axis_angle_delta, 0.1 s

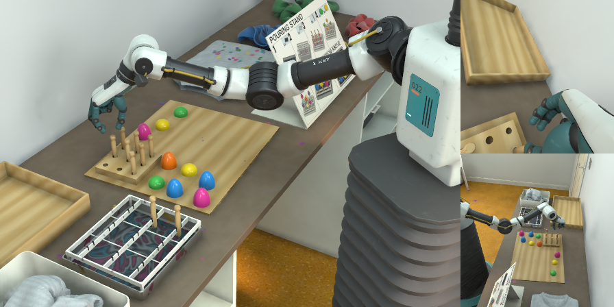R 575 -585 140, -1 -1 -100, 97 -23 -1, 24, tips 15 27 124, 24 67 125, 6 67 125, -10 40 66, -21 39 59. Base. Camera 921 855 1025, -36 -75 -56, -90 43 0

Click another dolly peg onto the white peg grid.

position: -0.7 -2.1 -3.5; rotation: 0.18 -0.51 0.84 1.8; thumb: 0.0 0.0 0.0; index: 0.0 0.0 0.0; middle: 0.0 0.1 0.0; ring: 0.0 0.0 0.0; little: 0.0 0.0 0.0
base: 0.0 0.0 0.0
